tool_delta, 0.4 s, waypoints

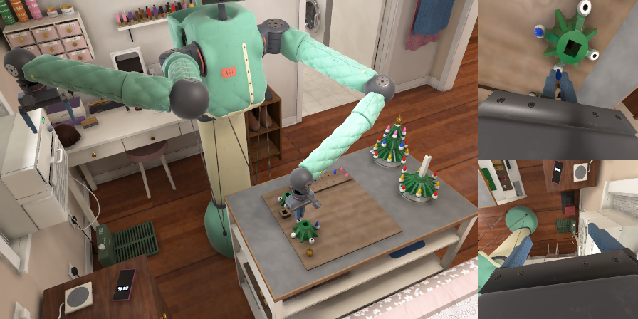R -666 584 931, 0 100 0, -88 0 -47, 110. L 152 1116 925, 0 100 0, -88 0 -47, 11. Base. Camera 1977, -6 65 76, 100 9 0

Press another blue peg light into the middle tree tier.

R499500500500500500500 L500500512500500500489 B500500500
